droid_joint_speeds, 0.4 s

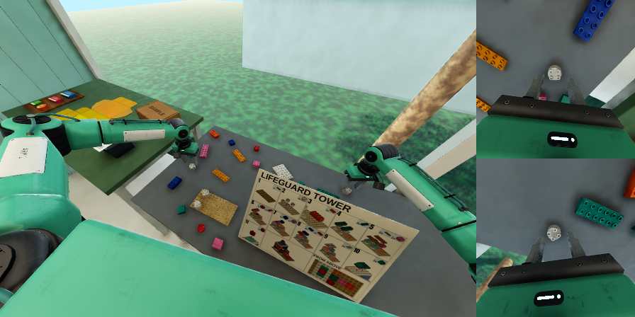R joints 49 46 -52 84 62 -92 13, 636 -369 53, 1 -1 -100, -27 96 -1, 48. L joints 83 59 -107 93 85 -66 39, 583 396 52, 0 -1 -100, -4 100 -1, 48. Torso joints 622. Base. Head 15 48. Camera 132 21 671, 64 17 -74, 26 -97 0

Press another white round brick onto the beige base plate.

[0.01, 0.00, 0.00, 0.01, 0.01, -0.01, 0.00, 0.57, 0.01, -0.04, -0.11, -0.02, 0.01, 0.09, 0.02, 0.56, -0.008, 0.000, 0.000, 0.000, 0.00, 0.00]
